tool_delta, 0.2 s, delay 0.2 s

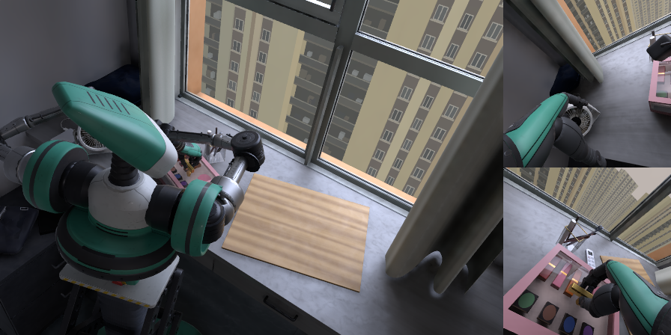R -102 1128 1229, 0 100 1, 82 0 57, 9, tips 14 34 125, 24 58 126, 5 58 126, -10 43 56, -22 42 51. L -388 1016 1260, 1 100 0, -10 0 -100, 96, tips 15 12 123, 24 -104 125, 6 -106 125, -10 -40 66, -22 -39 60. Base. Camera 2046, 8 67 74, 99 -13 0

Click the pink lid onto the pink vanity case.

R500500496500500500503t500499500i500501500m500501500r500500500l501500501 L500501500500500500474t500480502i500512500m500518500r500500499l501500500 B500500500
